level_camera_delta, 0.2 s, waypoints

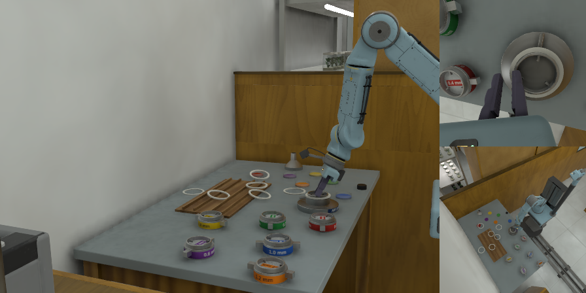R 297 440 1476, -45 89 -4, 12 10 99, 16. Base. Camera 505, 0 19 98, 100 2 0

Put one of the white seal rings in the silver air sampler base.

R500500501500500500500 B500500500
